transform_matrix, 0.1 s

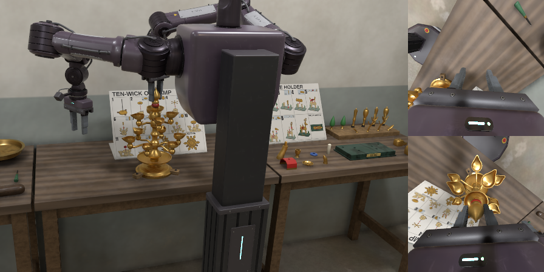R 410 132 1092, 1 0 -100, -60 80 0, 35. L 431 416 973, 0 0 -100, 83 56 0, 48. Base. Camera -1130 516 1536, 87 -34 -35, -34 -94 6
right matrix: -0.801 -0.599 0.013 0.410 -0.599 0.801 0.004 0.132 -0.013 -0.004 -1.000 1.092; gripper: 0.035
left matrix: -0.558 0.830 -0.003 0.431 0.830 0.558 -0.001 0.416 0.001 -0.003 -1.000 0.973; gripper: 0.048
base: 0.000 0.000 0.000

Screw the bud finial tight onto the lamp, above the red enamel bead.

right matrix: -0.932 -0.363 0.003 0.410 -0.363 0.932 0.007 0.131 -0.005 0.006 -1.000 1.093; gripper: 0.050
left matrix: -0.558 0.830 -0.004 0.432 0.830 0.558 0.000 0.416 0.002 -0.003 -1.000 0.973
